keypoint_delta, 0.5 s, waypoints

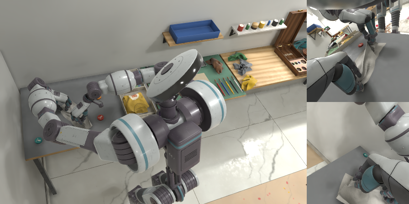R -317 1467 956, -1 100 0, -84 -1 -54, 0, tips 19 49 153, 32 63 155, 6 62 153. L -457 1509 1078, 5 100 0, -99 5 -16, 16, tips 21 -37 154, 30 -73 155, 6 -73 155. Base. Camera 1531, 8 78 61, 99 -10 0

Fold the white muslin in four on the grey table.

R492500499508500504500500500t507531487i496479490m501492496 L493502500522500503490500497t500490499i500512500m500510499 B500501500
